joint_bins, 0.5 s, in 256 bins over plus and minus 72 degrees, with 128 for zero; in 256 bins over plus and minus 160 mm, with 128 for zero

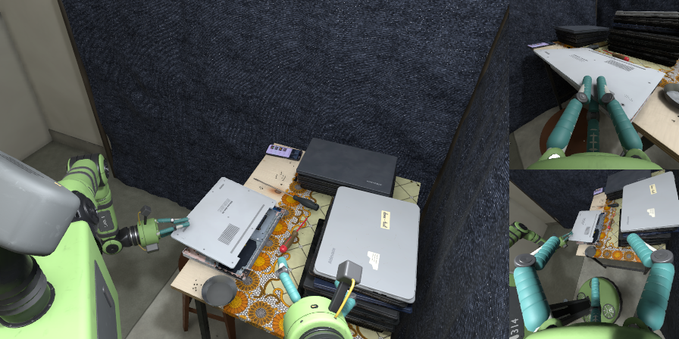R joints 50 32 -12 126 -90 88 -8, 430 -56 464, 27 85 -45, 96 -26 9, 102. L joints 13 74 -104 80 -87 -91 24, 309 495 78, 100 -1 -2, 0 -86 50, 11. Torso joints 713. Camera 242 -349 994, 26 72 -64, 94 -34 0

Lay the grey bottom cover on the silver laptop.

128 128 128 128 128 128 128 255 139 146 138 169 131 145 104 1 128
